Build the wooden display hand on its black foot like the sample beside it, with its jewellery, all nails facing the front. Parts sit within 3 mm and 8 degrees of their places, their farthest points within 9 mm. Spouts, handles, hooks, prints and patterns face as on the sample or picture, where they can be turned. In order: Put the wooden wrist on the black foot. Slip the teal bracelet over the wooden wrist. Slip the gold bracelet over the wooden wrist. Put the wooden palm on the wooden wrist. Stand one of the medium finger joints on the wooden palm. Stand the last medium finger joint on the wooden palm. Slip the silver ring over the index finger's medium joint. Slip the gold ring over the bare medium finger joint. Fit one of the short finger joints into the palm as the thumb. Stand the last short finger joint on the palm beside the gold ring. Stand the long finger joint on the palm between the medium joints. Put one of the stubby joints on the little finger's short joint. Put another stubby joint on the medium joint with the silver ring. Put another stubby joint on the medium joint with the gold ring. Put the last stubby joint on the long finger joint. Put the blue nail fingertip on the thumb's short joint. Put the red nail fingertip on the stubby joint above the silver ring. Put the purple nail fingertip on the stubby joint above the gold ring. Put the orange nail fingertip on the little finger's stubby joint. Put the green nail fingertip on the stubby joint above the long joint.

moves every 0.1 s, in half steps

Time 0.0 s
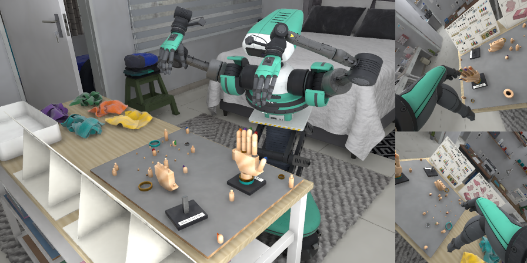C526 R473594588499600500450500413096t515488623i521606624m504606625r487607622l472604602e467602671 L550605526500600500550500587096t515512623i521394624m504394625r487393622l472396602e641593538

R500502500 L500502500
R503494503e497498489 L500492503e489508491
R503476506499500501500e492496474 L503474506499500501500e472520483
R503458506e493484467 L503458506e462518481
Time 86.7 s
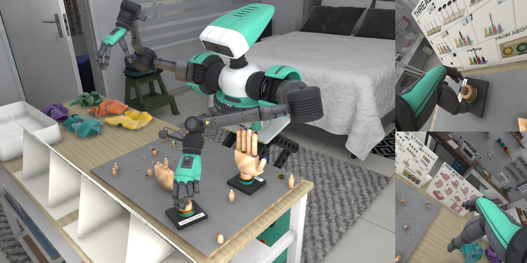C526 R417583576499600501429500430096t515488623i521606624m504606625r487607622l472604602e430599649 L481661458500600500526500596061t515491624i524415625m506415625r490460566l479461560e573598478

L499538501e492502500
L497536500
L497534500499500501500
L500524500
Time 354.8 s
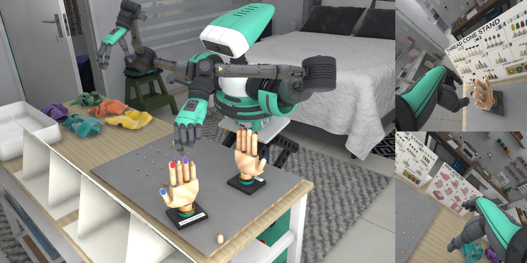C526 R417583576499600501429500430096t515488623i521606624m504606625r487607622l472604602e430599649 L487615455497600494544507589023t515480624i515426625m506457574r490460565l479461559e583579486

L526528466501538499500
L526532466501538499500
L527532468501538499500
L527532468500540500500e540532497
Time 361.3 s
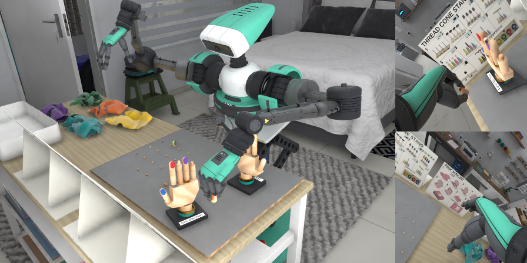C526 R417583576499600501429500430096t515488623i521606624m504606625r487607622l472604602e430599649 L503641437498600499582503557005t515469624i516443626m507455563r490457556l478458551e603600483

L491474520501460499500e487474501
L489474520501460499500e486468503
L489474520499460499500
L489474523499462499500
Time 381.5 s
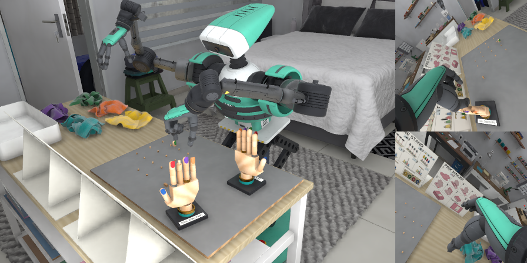C526 R417583576499600501429500430096t515488623i521606624m504606625r487607622l472604602e430599649 L483616473493600503579507439025t515481625i515425626m506456573r490459563l478461558e579595479

L482542602500496500500r500500502e517502500
L482544602500496500500r500500502e511502500
L482540599r500500502e503500500
L484540600503496500500e496494501
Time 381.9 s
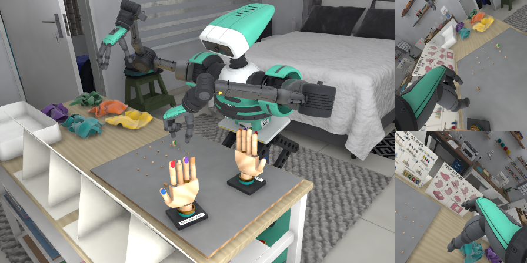C526 R417583575499600501429500430096t515488623i521606624m504606625r487607622l472604602e430599649 L479624494494600502581506441025t515481625i515425626m506456574r490459565l479461560e581595479

L484542600
L481542600500496500500
L481542600500496500500
L482540602e467484504
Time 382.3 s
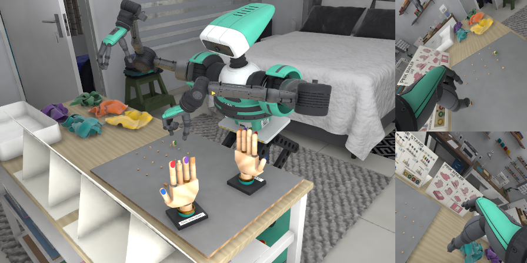C526 R417583575499600501429500430096t515488623i521606624m504606625r487607622l472604602e430599649 L475633515494600502583506444025t515481625i515425626m506456574r490459566l479461560e577594479

L484540600501498501500e463474508
L484540600501496501500e453470512
L484540600500496500500
L484542600500496500500
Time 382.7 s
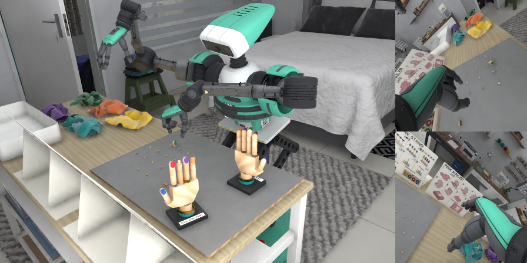C526 R417583576499600501429500430096t515488623i521606624m504606625r487607622l472604602e430599649 L471641536494600502584506446025t515481625i515425626m506456574r490459566l479461560e568589481

L482542599
L482540599503496500500e425462538
L484540600501496499500e420462545
L484542600500496500500e420464550
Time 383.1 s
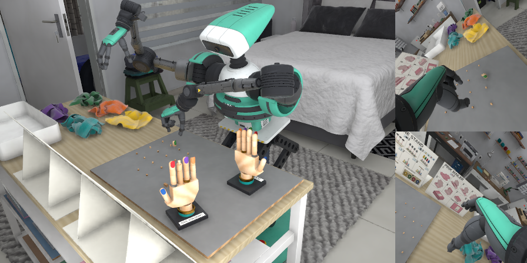C526 R417583575499600501429500430096t515488623i521606624m504606625r487607622l472604602e430599649 L467650556495600502585505448025t515481625i515425626m506456574r490459566l479461560e552582488

L482542599501496501500
L485550585501496501500
L488556565500496500500
L491552537
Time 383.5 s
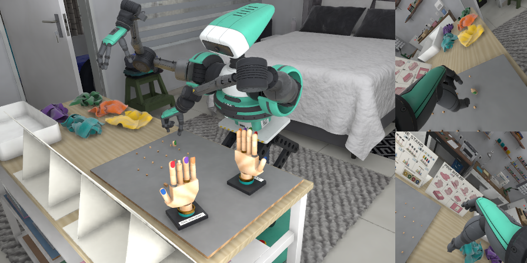C526 R417583576499600501429500430096t515488623i521606624m504606625r487607622l472604602e430599649 L464659574495600502586505450026t515481625i515425626m506456574r490459566l479461560e535581498

L494540517e474516511
L499526504e491506503
L500516500
hold
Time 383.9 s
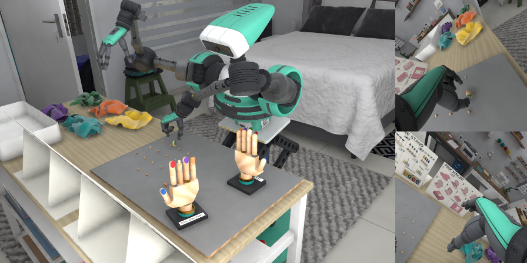C526 R417583576499600501429500430096t515488623i521606624m504606625r487607622l472604602e430599649 L463665576495600502587506451026t515481625i515425626m506456574r490459566l479461560e531584500

hold
hold
hold
L503504500500512500500
L500506500500522500500
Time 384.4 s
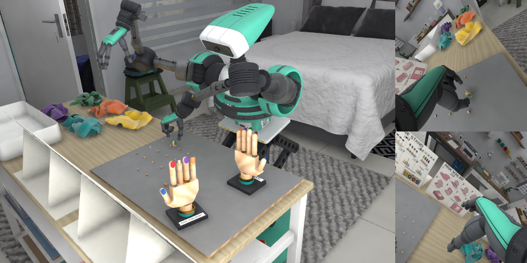C526 R417583576499600501429500430096t515488623i521606624m504606625r487607622l472604602e430599649 L464666576495600502585506448026t515481625i515425626m506456574r490459566l479461560e531584500

L499504499501516501500
hold
hold
L501502501
hold
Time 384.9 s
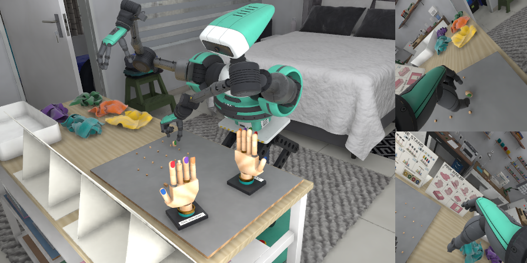C526 R417583576499600501429500430096t515488623i521606624m504606625r487607622l472604602e430599649 L463666576494600503581506442026t515481625i515425626m506456574r490459566l479461560e532584499

hold
L500514500500508500500t500494500i500506500
L500524500500514500500
L501530501500512500500t500494500i500507500
